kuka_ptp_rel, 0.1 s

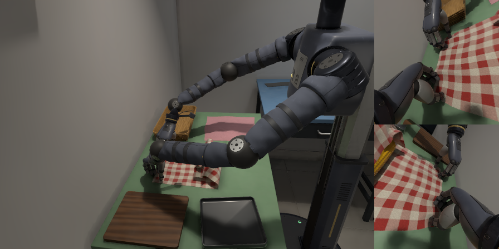R joints 64 14 -91 42 113 -42 -62, 636 -59 15, 1 0 -100, 33 94 0, 34, tips 15 22 125, 21 71 125, 4 71 125, -12 70 122, -28 72 109. L joints 52 22 -63 51 81 -46 -44, 644 122 16, 1 0 -100, -55 83 -1, 32, tips 15 -23 125, 21 -70 125, 4 -70 125, -13 -70 122, -28 -75 110. Torso joints 800. Camera 366 936 711, 15 -87 -48, -99 -15 -5

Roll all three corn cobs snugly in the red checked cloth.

R: PTP_REL {A1 0.03, A2 0.06, A3 -0.19, A4 0.50, A5 -0.26, A6 0.27, A7 0.55}
R: GRIP(25.8)
R: SET_thumb({thumb_x -0.4, thumb_y 1.4, thumb_z 0.0})
R: SET_index({index_x 0.0, index_y -1.3, index_z 0.0})
R: SET_middle({middle_x 0.0, middle_y -1.6, middle_z 0.0})
R: SET_ring({ring_x 0.0, ring_y -1.9, ring_z 0.0})
R: SET_little({little_x 0.0, little_y -1.9, little_z 0.0})
L: PTP_REL {A1 0.00, A2 -0.11, A3 -0.08, A4 0.12, A5 -0.20, A6 0.06, A7 0.31}
L: GRIP(22.7)
L: SET_thumb({thumb_x -0.4, thumb_y -2.0, thumb_z -0.5})
L: SET_index({index_x 0.0, index_y 2.0, index_z 0.0})
L: SET_middle({middle_x 0.0, middle_y 2.3, middle_z 0.0})
L: SET_ring({ring_x 0.0, ring_y 2.3, ring_z 0.0})
L: SET_little({little_x 0.0, little_y 1.3, little_z 0.0})
